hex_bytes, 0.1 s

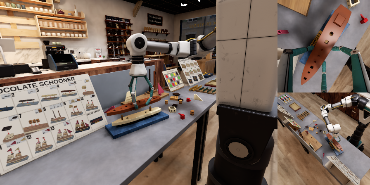R -5 266 658, 0 100 0, 62 0 -78, 68, tips 0 -46 199, 33 19 199, -32 19 199. Base. Camera 386, -1 30 95, 100 3 0

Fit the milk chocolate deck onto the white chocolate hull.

7FF7FE8317F6805824B35800800800800800800800800800800800800
